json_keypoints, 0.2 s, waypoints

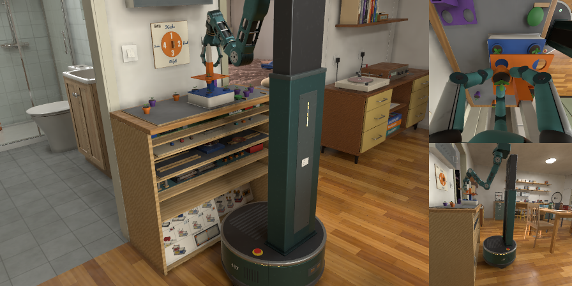R 475 -33 1024, 0 12 -99, -87 50 6, 33, tips 0 -24 152, 24 14 152, -20 12 152. Base. Camera -976 1150 1307, 72 -59 -37, -65 -76 -4
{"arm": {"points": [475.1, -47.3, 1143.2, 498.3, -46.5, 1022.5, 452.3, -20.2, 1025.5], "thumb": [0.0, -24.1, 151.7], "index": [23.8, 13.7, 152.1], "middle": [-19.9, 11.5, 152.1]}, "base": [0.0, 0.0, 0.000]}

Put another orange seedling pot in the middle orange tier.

{"arm": {"points": [475.7, -45.3, 1129.4, 491.2, -43.0, 1008.9, 458.2, -24.1, 1011.1], "thumb": [0.0, -16.1, 148.6], "index": [12.6, 7.2, 147.7], "middle": [-9.9, 5.5, 148.1]}}
